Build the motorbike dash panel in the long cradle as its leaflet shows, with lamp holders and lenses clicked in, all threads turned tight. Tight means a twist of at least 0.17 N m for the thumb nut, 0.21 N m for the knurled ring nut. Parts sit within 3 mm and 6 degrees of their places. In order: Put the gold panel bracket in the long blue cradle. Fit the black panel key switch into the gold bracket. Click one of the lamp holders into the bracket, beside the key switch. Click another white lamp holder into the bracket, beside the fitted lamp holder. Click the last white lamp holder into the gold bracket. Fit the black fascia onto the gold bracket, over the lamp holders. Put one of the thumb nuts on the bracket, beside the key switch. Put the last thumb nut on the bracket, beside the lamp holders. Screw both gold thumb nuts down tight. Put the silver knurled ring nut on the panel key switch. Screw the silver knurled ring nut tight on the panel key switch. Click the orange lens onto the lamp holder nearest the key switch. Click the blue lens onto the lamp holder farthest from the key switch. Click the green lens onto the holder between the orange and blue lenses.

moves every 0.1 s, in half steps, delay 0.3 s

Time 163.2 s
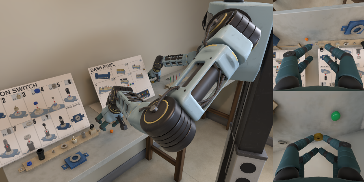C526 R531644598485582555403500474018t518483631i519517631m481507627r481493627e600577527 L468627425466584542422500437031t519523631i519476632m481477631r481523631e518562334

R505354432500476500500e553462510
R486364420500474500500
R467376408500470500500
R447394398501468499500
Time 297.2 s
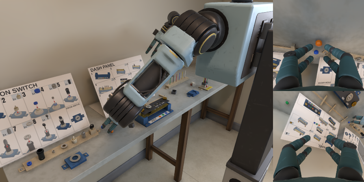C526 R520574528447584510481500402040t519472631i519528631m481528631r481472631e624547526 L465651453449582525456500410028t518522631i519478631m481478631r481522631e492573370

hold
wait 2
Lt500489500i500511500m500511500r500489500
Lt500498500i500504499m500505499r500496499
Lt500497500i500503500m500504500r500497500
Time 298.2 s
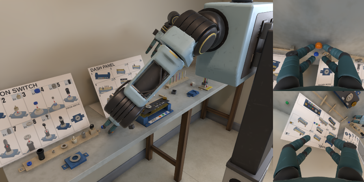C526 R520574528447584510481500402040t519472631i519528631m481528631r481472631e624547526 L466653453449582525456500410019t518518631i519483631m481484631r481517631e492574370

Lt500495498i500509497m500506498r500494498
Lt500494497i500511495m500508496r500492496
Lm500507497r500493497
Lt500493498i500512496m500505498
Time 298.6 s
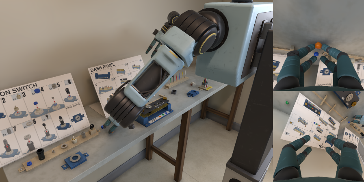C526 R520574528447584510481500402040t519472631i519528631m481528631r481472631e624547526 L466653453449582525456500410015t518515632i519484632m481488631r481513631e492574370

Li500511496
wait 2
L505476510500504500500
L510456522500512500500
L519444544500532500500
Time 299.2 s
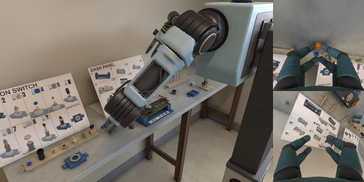C526 R520574528447584510481500402040t519472631i519528631m481528631r481472631e624547526 L466653453449582525456500410013t518514631i519485631m481494628r481507628e492574370

L529448561500554500500
L546446574501568501500
L565438575501574501500e467468516
L584426571500574500500
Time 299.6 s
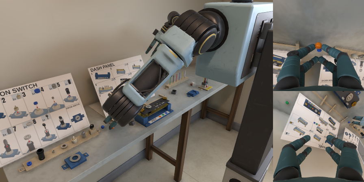C526 R520574528447584510481500402040t519472631i519528631m481528631r481472631e624547526 L467647456451582529450500414013t518514631i519485631m481494628r481507628e490572370

L598416564500574500500
L609412558500572500500
L615416558501570499500
L619430559501568499500
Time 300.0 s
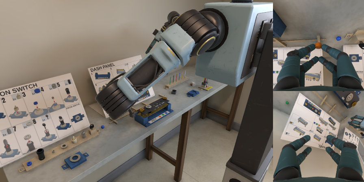C526 R520574528447584510481500402040t519472631i519528631m481528631r481472631e624547526 L477637469466582546419500441013t518514631i519485631m481494628r481507628e485567372

L621452563500566497500
L623484570499562499500
L620516573500560500500
L615542566500554500500
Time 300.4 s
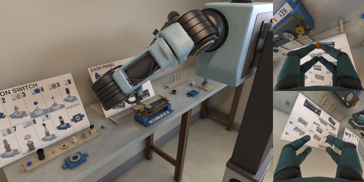C526 R520574528447584510481500402040t519472631i519528631m481528631r481472631e624547526 L496623480487582556402499479013t518514631i519485631m481494628r481507628e481563377

L605554554501546499500
L577556531501530499500
L546552515501516499500
L520538502500506500500
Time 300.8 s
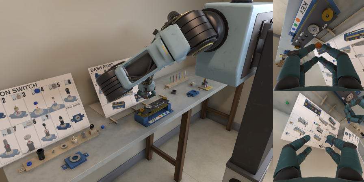C526 R520574528447584510481500402040t519472631i519528631m481528631r481472631e624547526 L516624492508582556401499514013t518514631i519485631m481494628r481507628e484565391

L507520498
hold
hold
hold
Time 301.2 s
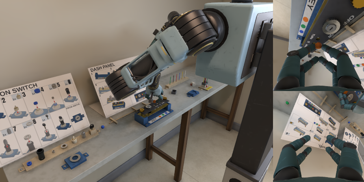C526 R520574528447584510481500402040t519472631i519528631m481528631r481472631e624547526 L527633497516582555404500528013t518514631i519485631m481494628r481507628e489568398

L501508499
L501514499500502500500
L501516499
L503510497
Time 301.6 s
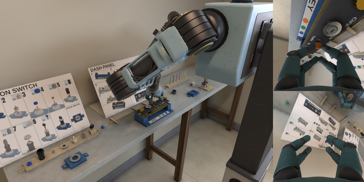C526 R520574528447584510481500402040t519472631i519528631m481528631r481472631e624547526 L527634497516582555404500528013t518514631i519485631m481494628r481507628e489568399

L501506499
L500504497
L500506497
hold
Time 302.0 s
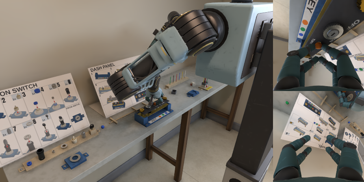C526 R520574528447584510481500402040t519472631i519528631m481528631r481472631e624547526 L527636497516582555404500529013t518514631i519485631m481494628r481507628e490569399

hold
hold
hold
hold
hold
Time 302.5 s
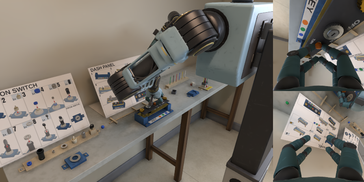C526 R521574528447584510481500402040t519472631i519528631m481528631r481472631e624547526 L527636497516582555404500529013t518514631i519485631m481494628r481507628e490569399

hold
hold
L500504497
L498504496
hold
hold
hold
L498506496
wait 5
L500500497500500500500
hold
hold
hold
L500498497
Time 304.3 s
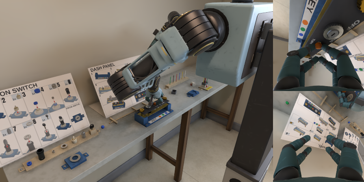C526 R521574528447584510481500402040t519472631i519528631m481528631r481472631e624547526 L527636497517582555404500529013t518514631i519485631m481494628r481507628e490569399

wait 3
L501502499t500495498i500507498m500502499
L503506497t500499500i500502500m500501500r500499500
Lt500501500i500499500m500499500r500501500
Lt500503500i500496500m500496500r500504500
Lt500504500i500495500m500495500r500505500
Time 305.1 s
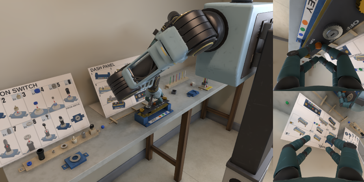C526 R520574528447584510481500402040t519472631i519528631m481528631r481472631e624547526 L527636497517582555404500529013t518514631i519485631m481494628r481507628e490569399

L500502497t501500500i500499501m500500503r500501503
L500488497i500498501m500500503r500501503
L500476497t501501500m500501502
L500476497m500504500r500496500
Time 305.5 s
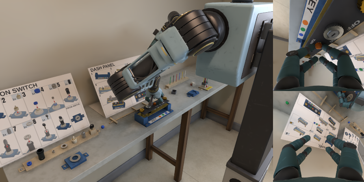C526 R521574528447584510481500402040t519472631i519528631m481528631r481472631e624547526 L527636497517582555404500529016t518516631i519484630m481491629r481510628e490569399

L501484499m500505500r500495500
Lr500495500
Lr500495500
Lt500497500i500505499m500504498r500496498
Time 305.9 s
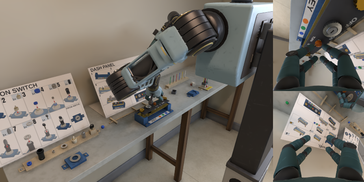C526 R520574528447584510481500402040t519472631i519528631m481528631r481472631e624547526 L527634497516582555404500529018t519516631i519482631m481491631r481511631e489568399

Lt500496500i500505500m500502499r500496499
Lt500496500i500505500
Lt500496500i500504500
Lt500496500i500505500
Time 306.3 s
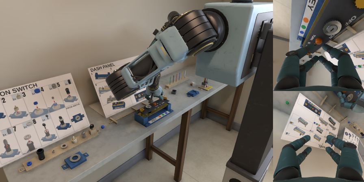C526 R520574528447584510481500402040t519472631i519528631m481528631r481472631e624547526 L527633497517582555404500529018t519517631i519483631m481494632r481507632e489568399

Lt500496500i500505500
L500502497t500496500i500505500
L500504497t500496500i500505500
Lt500496500i500504500
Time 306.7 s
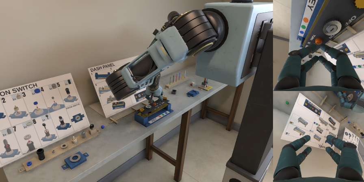C526 R520574528447584510481500402040t519472631i519528631m481528631r481472631e624547526 L527633497517582555404500529006t519511631i519489631m481493632r481507632e489568399

Lt500499499i500503499m500505498r500495498
Lt500496498i500508497m500510496r500490496
L501502499t500497498i500506497m500509496r500491496
Lt500497499i500505498m500507497r500493497
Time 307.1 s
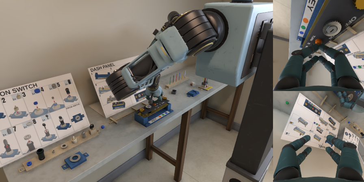C526 R520574528447584510481500402040t519472631i519528631m481528631r481472631e624547526 L527634497517582555404500529000t519507631i519493631m481493632r481507632e489568399

Lm500508497r500493497
Li500506497r500492496
Lt500496498i500507497m500510496r500490496
Lt500495498i500508496m500511495r500489495
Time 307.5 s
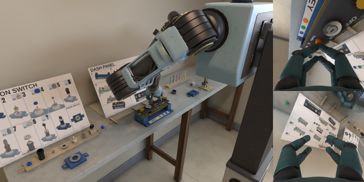C526 R520574528447584510481500402040t519472631i519528631m481528631r481472631e624547526 L527634497517582555404500529000t519507631i519494631m481494632r481506632e489568399

L500504497t500494497i500509495m500512494r500488494
L500510497r500488495
L501514496
L501518496
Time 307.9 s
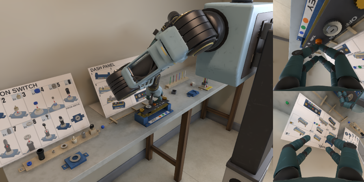C526 R520574528447584510481500402040t519472631i519528631m481528631r481472631e624547526 L527634497517582555404500529000t519507631i519494631m481494632r481506632e489568399

L501522496
L498528496
hold
hold
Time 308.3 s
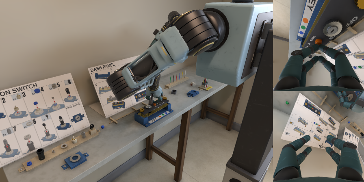C526 R521574528446584510481500402040t519472631i519528631m481528631r481472631e624547526 L527634497516582555404500529000t518507630i519493630m481494632r481506632e489568399

hold
L497506494t501494498i500510497
L497486494t501496499i500507498m500508496r500492496
L498472496t501503500i500499500m500499498r500501498
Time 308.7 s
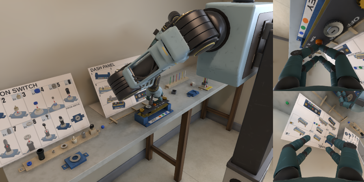C526 R521574528446584510481500402040t519472631i519528631m481528631r481472631e624547526 L527635497517582556404500529000t517508630i519493630m481494632r481506632e490568399

L498462496t501509500i500491500m500490499r500510499
L503468494t500511501i500488501m500488500r500512500
hold
hold
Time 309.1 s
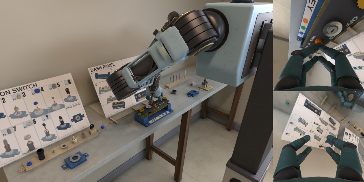C526 R520574529447584510481500402040t519472631i519528631m481528631r481472631e624547526 L527634497517582554404500529000t518507630i519493630m481494632r481506632e489568399

Lm500498500r500502500
L500500500
L499494499500498500500t500504500i500496500m500496500r500504500
L498468496500486500500
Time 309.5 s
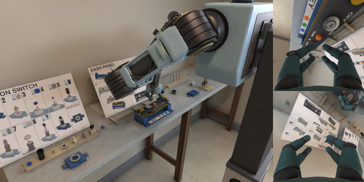C526 R520574528447584510481500402040t519472631i519528631m481528631r481472631e624547526 L527629497516582555404500529019t518518631i519483631m481483631r481517631e488567398

L492442490500472500500
L472440480500454500500
L446456467500442500500
L424476459500430500500
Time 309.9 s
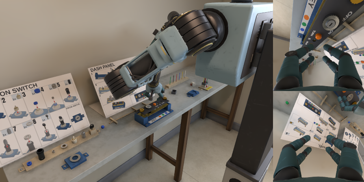C526 R520574528447584510481500402040t519472631i519528631m481528631r481472631e624547526 L527628497515582555404500527025t518521631i519480631m481480631r481520631e487567398

L411488452501422501500
L402496447501418501500
L395500443501416501500
L391500442500416500500
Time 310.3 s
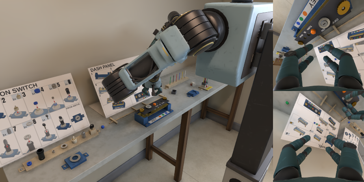C526 R521574528447584510481500402040t519472631i519528631m481528631r481472631e624547526 L519620493498582557400500497027t518522631i519478631m481478631r481522632e486567393

L391500442500418500500
L388502442499418501500
L388502442499418501500
L388502442499416501500
